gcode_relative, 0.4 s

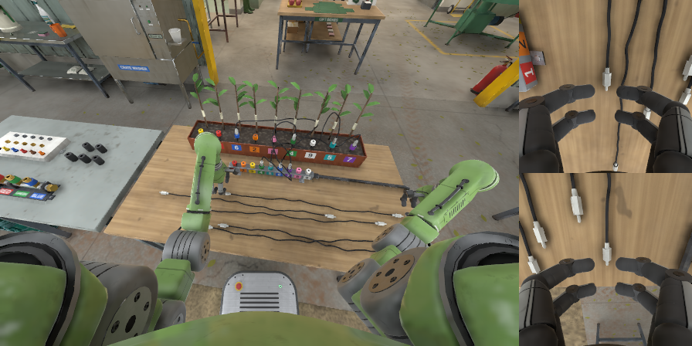R 378 -598 867, 0 1 -100, 99 -13 0, 24, tips 19 -20 131, 18 20 131, -18 20 131, -18 -20 131. L 493 164 867, -1 -1 -100, -99 13 0, 25, tips 18 20 130, 18 -20 130, -18 -20 130, -18 20 131. Base. Head 0 55. Camera 105 -2 1521, 57 0 -82, 0 -100 0

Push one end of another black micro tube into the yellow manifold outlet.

T1 G91 G1 X5.0 Y19.6 Z-25.0 A-0.5 B0.1 C-0.5 S24.2
T2 G91 G1 X-3.6 Y-21.9 Z-25.0 A0.6 B-0.4 C-0.5 S24.8
